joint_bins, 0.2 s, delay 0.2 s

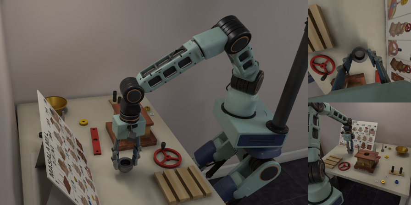R joints -46 44 -32 88 26 55 -99, 532 232 59, 0 0 -100, 96 26 0, 57. Torso joints 303. Camera 648 1057 783, -19 -85 -50, -98 16 11

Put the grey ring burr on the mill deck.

136 117 122 125 122 141 120 84 128
